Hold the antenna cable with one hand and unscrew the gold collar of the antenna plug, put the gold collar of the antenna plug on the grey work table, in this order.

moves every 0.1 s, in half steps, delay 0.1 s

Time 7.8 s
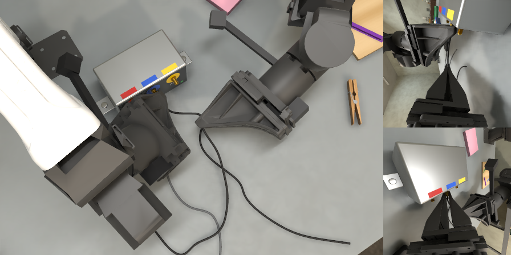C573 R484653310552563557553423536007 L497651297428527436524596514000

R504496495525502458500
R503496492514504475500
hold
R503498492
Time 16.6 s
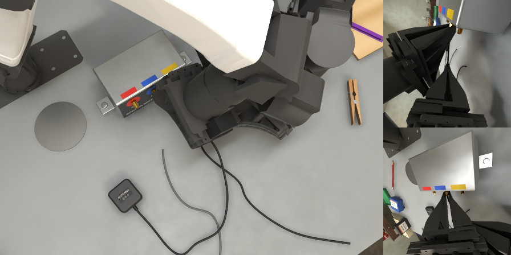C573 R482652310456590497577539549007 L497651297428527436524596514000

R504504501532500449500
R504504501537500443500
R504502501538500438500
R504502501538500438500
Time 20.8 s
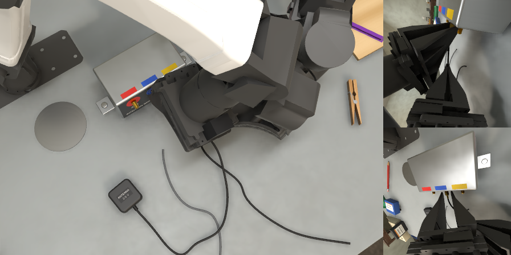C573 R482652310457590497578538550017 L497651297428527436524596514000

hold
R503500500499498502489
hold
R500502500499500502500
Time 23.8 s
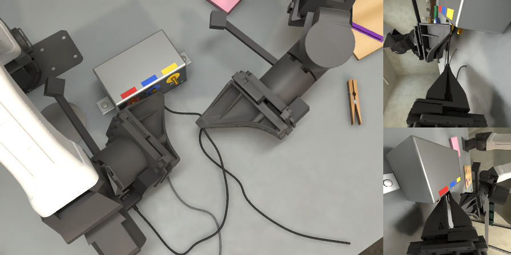C573 R483652310563542565536410524008 L497651297428527436524596514000

hold
hold
hold
R504502498494500508500
R503502500486500522500
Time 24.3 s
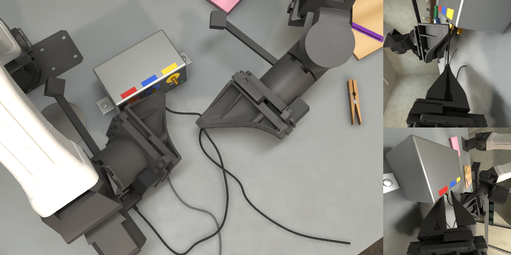C573 R483652310563542565536410524017 L497651297428527436524596514000

R500502500475500539500
R500500500468500548500
R500502500461502556500
R502502497460502558500
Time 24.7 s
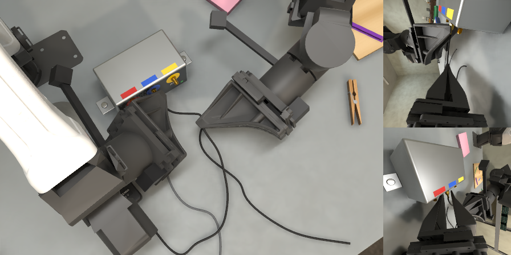C573 R483652310553560560552421533017 L497651297428527436524596514000

R502500494459502559500
R502500494459502559500
R500498497459500559500
R498498499462500559500
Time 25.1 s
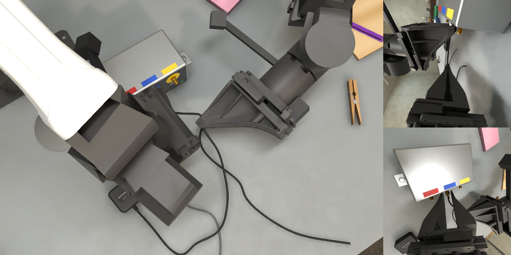C573 R483653310527587542575454548017 L497651297428527436524596514000

R498500499461500561500
R497500498461500561500
R496500499459500562500
R496498499461500561500
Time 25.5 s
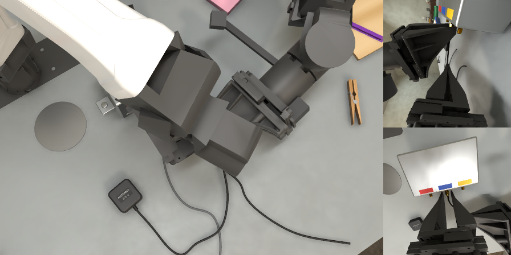C573 R483653310494598521584494554017 L497651297428527436524596514000

R497498500463500557500
R498498499469500549500
R500498500479500534500
R500500500488498519500
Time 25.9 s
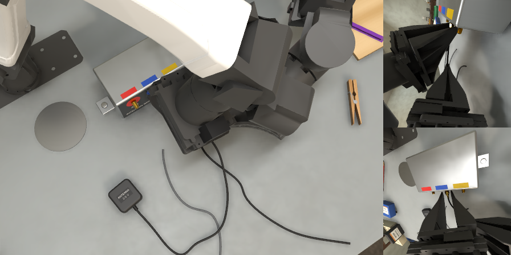C573 R482653310461592500580533551017 L497651297428527436524596514000

hold
hold
hold
R502500501499502502489
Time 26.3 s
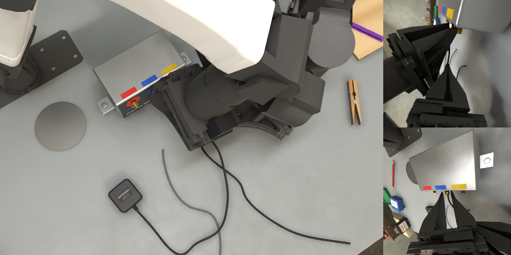C573 R482652310455589495576542550017 L497651297428527435524596514000

hold
R502502501499500502500
hold
R500500500502500497500
R500502500511500483500
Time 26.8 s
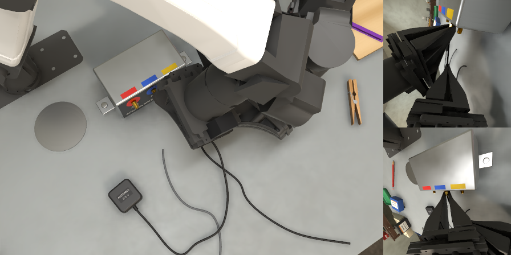C573 R482652310455589495577541549007 L497651297428527435524596514000

R502502501520500468500
R502502501530500452500
R503502502536500444500
R504502501538500441500
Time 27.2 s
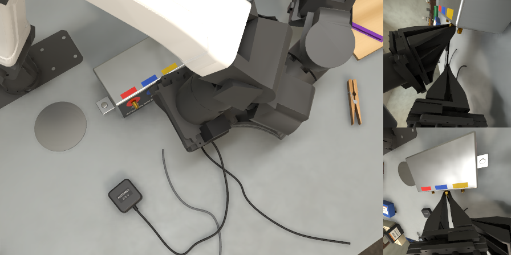C573 R483652310469595504582524552007 L497651297428527435524596514000

R504502501538500438500
R504502501538500438500
R504502501538500438500
R503502500538498438500
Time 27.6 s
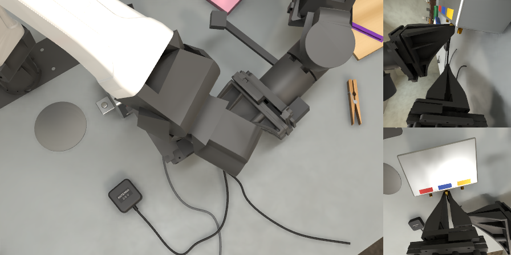C573 R483652310504596526583482553007 L497651297428527435524596514000

R502500501538498438500
R502500501538498438500
R502500501538500438500
R503498500538500438500
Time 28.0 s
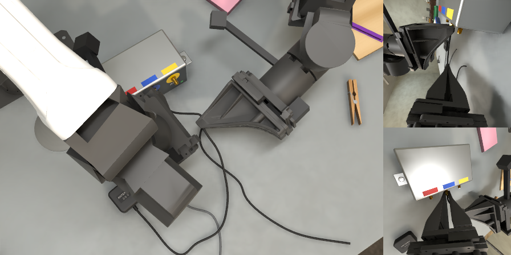C573 R483652310536581547569443545007 L497651297428527435524596514000

R503498500537500440500
R503498500535500446500
R504498498526502457500
R504498498515502471500
